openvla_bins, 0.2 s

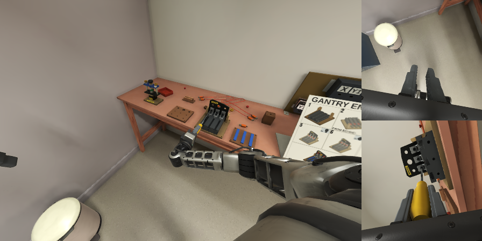R 93 50 665, 53 -55 65, -10 71 69, 25. L -370 89 245, -15 49 86, 91 -26 31, 18. Base. Camera 537, 0 -76 -64

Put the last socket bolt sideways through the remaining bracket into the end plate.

130 126 130 128 128 128 36 128 128 128 128 128 128 41 128 128 128
